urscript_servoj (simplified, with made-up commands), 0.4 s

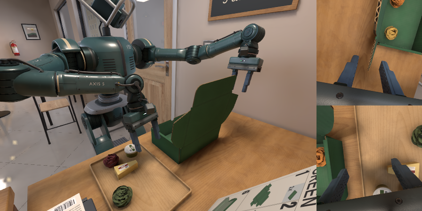R joints 88 41 -98 112 69 -76 75, 467 -139 910, 28 2 -96, 0 -100 -2, 82. L joints 87 23 -56 43 77 -106 -79, 622 234 1051, -1 -23 -97, -99 13 -2, 41. Torso joints 392. Base. Camera 797 -419 1235, -64 65 -40, 72 69 -2
right: servoj([1.5369, 0.7167, -1.7165, 1.9566, 1.2129, -1.3235, 1.3024])
right: rq_move(66)
left: servoj([1.5208, 0.4021, -0.9853, 0.7457, 1.3417, -1.8500, -1.3859])
left: rq_move(161)
set_torso([0.392])
set_base([0.000, 0.000, 0.0000])

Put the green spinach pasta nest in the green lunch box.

right: servoj([1.5267, 0.9689, -1.7640, 1.8819, 1.2455, -1.1658, 0.9197])
left: servoj([1.5257, 0.4003, -0.9854, 0.7416, 1.3414, -1.8529, -1.3868])
set_torso([0.389])
set_base([0.000, 0.000, -0.0004])
